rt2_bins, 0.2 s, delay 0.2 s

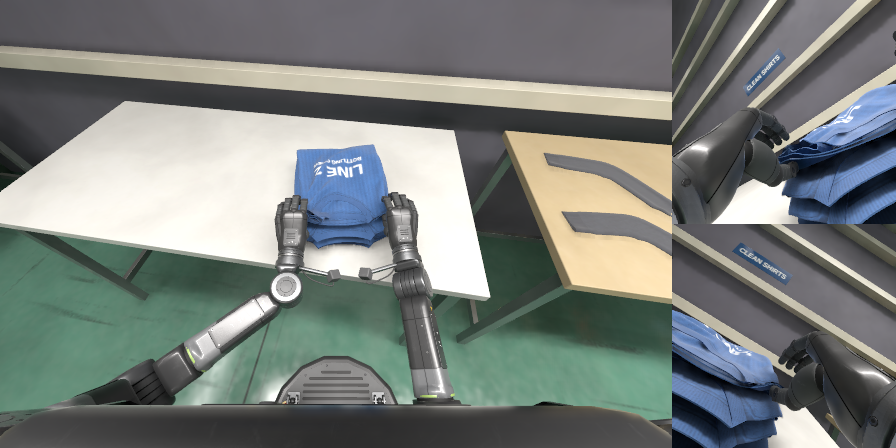R 513 -135 99, 88 8 -46, 46 2 89, 36, tips 15 21 124, 21 72 125, 4 72 125, -12 72 121, -28 73 109. L 502 89 100, 88 -2 -47, -47 -1 -88, 36, tips 15 -21 124, 21 -72 125, 4 -72 125, -12 -72 121, -28 -74 109. Base. Head 0 52. Camera 73 1 613, 60 0 -80, 0 -100 0

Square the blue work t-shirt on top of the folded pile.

0 128 128 130 128 128 128 162 128 128 128 128 128 128 128 128 128 128 128 128 128 128 128 129 128 130 128 128 128 163 128 128 128 128 128 128 128 128 128 128 128 128 128 128 128 128 128 128 128 128
